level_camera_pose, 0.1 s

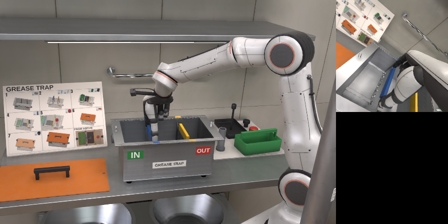R -37 586 1223, 0 100 0, -24 0 97, 85, tips 22 -6 177, 21 139 178, 9 62 105, -14 57 94, -30 55 84. Base. Camera 761, 2 38 92, 100 -5 0
R491646556500600500476500597085t500500500i500500500m500500500r500500500l500500500 B500500500

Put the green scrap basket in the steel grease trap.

R491639556500600500476500597085
